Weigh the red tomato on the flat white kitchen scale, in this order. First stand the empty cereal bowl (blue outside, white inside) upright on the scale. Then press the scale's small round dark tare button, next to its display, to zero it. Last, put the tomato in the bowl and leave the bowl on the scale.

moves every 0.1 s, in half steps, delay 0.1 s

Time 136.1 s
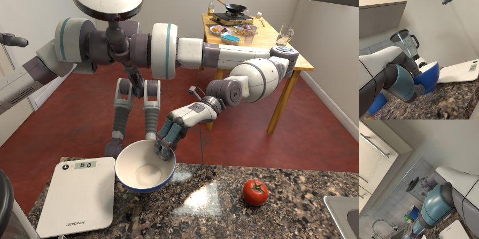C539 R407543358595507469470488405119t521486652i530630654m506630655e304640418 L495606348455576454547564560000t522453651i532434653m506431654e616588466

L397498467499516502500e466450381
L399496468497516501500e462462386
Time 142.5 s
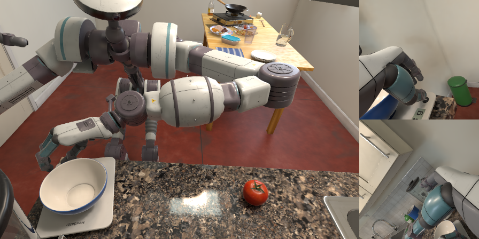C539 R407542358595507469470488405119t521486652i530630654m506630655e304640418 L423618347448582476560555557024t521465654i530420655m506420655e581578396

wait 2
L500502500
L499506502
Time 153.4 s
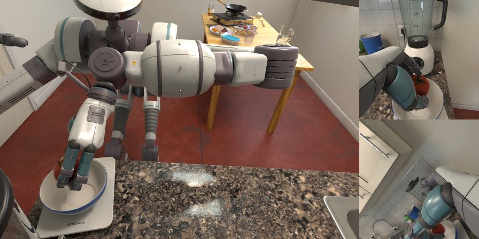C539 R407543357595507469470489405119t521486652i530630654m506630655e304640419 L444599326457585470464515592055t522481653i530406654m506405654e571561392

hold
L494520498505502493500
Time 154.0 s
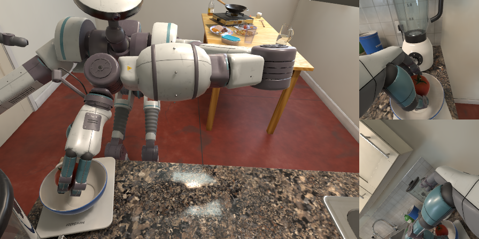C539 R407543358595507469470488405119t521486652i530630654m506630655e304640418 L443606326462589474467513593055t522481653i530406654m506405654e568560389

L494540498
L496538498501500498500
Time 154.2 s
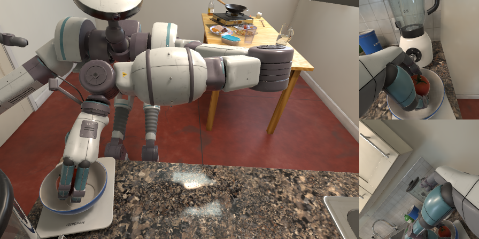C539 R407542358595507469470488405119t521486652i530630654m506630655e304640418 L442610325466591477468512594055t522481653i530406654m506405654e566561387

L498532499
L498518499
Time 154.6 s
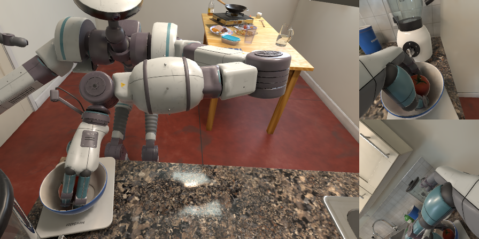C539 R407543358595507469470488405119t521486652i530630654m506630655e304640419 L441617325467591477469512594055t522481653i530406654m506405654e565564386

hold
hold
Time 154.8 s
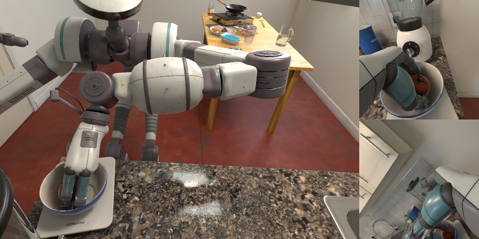C539 R407542358595507469470488405119t521486652i530630654m506630655e304640419 L441617325467591477469512594055t522481653i530406654m506405654e565564386

Lt500496500i500502500m500502500
Lt499500500i500501500m500501500
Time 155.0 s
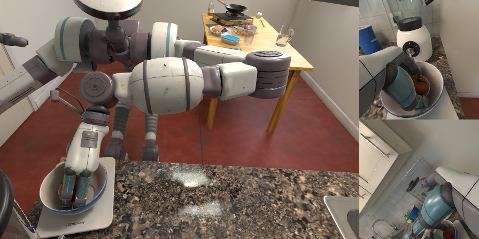C539 R407542358595507469470488405119t521486652i530630654m506630655e304640419 L441617325467591477469512594054t522481653i530406654m506405654e565564386

Lt500501500i500499500m500499500
Lt500501500
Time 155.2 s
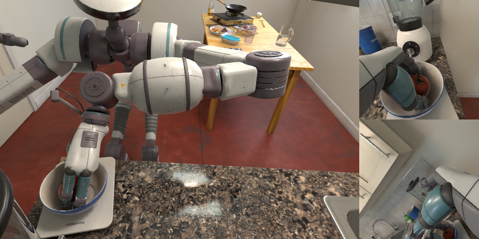C539 R407542358595507469470488405119t521486652i530630654m506630655e304640419 L441617325467591477469512594055t522481653i530406655m506405655e565564386

Lt500502500i500499500m500498500
Li500499500
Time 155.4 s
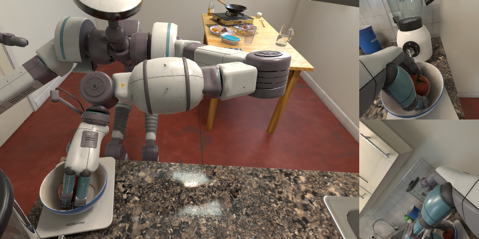C539 R407542358595507469470488405119t521486652i530630654m506630655e304640419 L441617325467591477469512594056t522481653i530405655m506404655e565564386

Lt500505500i500497500m500496500
Li500497500
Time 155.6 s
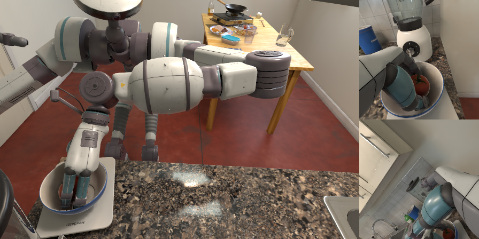C539 R407542358595507469470488405119t521486652i530630654m506630655e304640419 L441617325467591477469512594057t522482653i530404655m506404655e565564386

Lt500506500m500496499
Lt500507500m500496499
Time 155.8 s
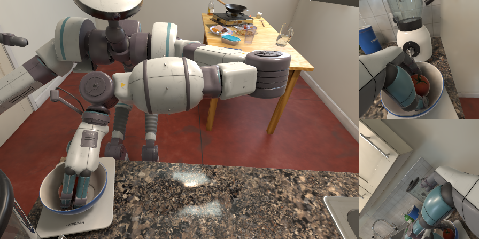C539 R407542358595507469470488405119t521486652i530630654m506630655e304640419 L441617325467591477469512594059t522482653i530402655m506403655e565564386

Lm500495499
Lt501508500
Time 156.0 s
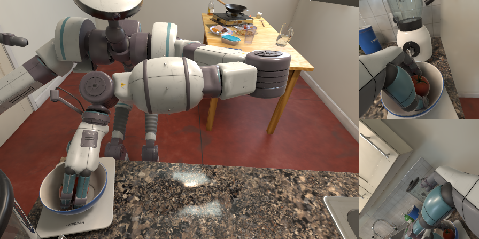C539 R407542358595507469470488405119t521486652i530630654m506630655e304640419 L441617325467591477469512594060t521482653i530401655m506403654e565564386

L500488500
L504462502t501509501i500501500m499495501
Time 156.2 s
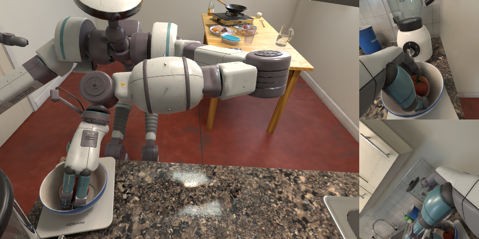C539 R407542358595507469470488405119t521486652i530630654m506630655e304640419 L441617325467591477468512594060t521483653i530401655m506402654e565564386

L507434503t501507500e507472514
L512418507t500501500i500499500m500499501e513464521
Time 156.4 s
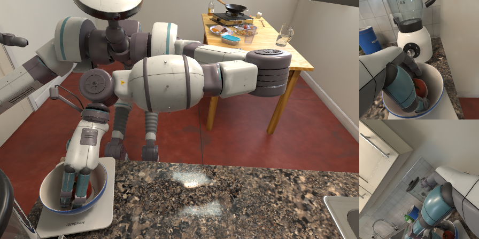C539 R407543357595507469470488405119t521486652i530630654m506630655e304640419 L442614325467591477469512594068t522488653i530401655m506399654e565562386

L523416516498500504500t499500500i500494500m500497500e530468532
L538416527491500511500t499503500i500490500m500494500e551482548
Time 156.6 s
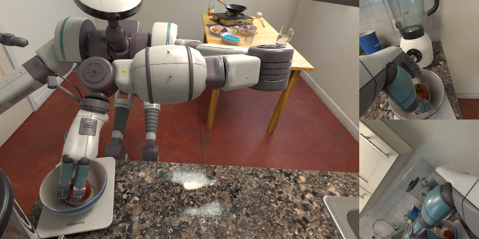C539 R407542358595507469470488405119t521486652i530630654m506630655e304640419 L443606326467591477469512594071t522491653i530402655m506397655e566559388

L555422539486500518500t499506500i499488500m500491500e575500564
L566430545484500522500t500509500i499488500m500490500e587514576
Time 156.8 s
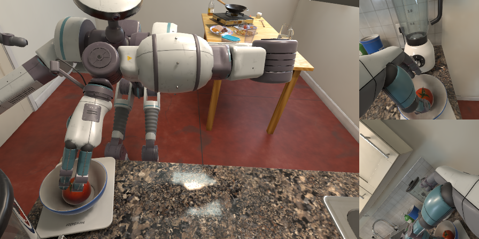C539 R406543358595507469470488405119t521486652i530630654m506630655e304640419 L446597328464590475468514594075t522491653i530397655m506395654e570557393

L563442542487500521500t500510500i500489500m500490500e582522574
L551458535489500515500t500507500i500493500
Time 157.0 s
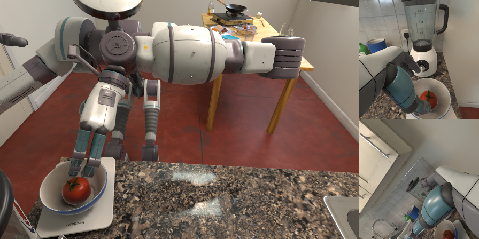C539 R407542358595507469470488405119t521486652i530630654m506630655e304640419 L452590333457585470467517593086t521496653i530389655m506389655e579558400

L530476521493500510500t500503500
L511490509
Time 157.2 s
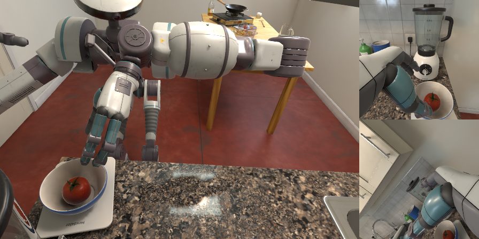C539 R407542358595507469470488405119t521486652i530630654m506630655e304640419 L457585336452581466466519592098t521502653i530383655m506383655e586560407

L502498501
hold
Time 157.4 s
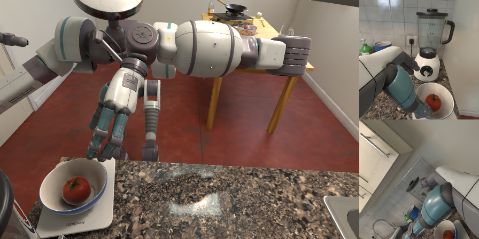C539 R407542358595507469470488405119t521486652i530630654m506630655e304640419 L459583338451580465466519592100t521502653i530382655m506382655e588561409

hold
hold
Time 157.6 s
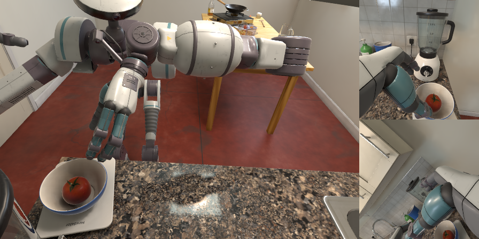C539 R407543358595507469470488405119t521486652i530630654m506630655e304640419 L459583337451580465466519592100t521502653i530382655m506382655e588561409

hold
hold
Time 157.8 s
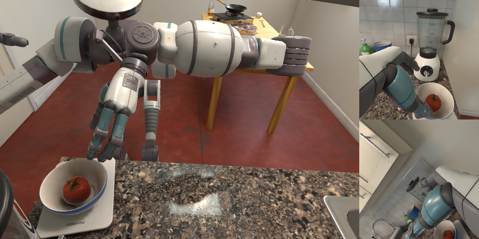C539 R407542358595507469470488405119t521486652i530630654m506630655e304640419 L459583337451580465466519592100t521502653i530382655m506382655e588560409

hold
hold
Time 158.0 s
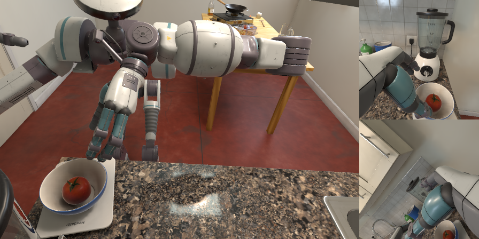C539 R407542358595507469470488405119t521486652i530630654m506630655e304640419 L459583337451580465466519592100t521502653i530382655m506382655e588560409

hold
hold
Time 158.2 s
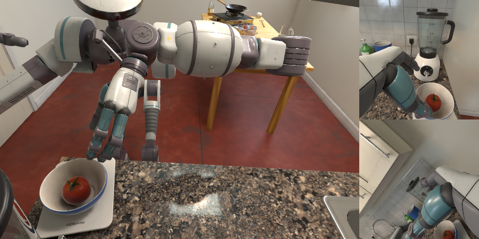C539 R407542358595507469470488405119t521486652i530630654m506630655e304640419 L459583337451580465466519592100t521502653i530382655m506382655e588560409

hold
hold
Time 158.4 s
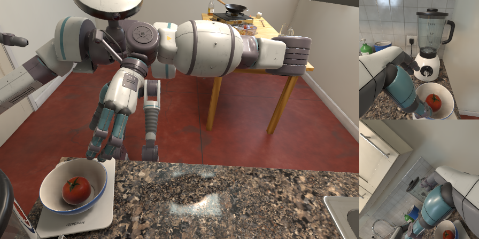C539 R407542358595507469470488405119t521486652i530630654m506630655e304640419 L459583337451580465466519592100t521502653i530382655m506382655e588560409

done
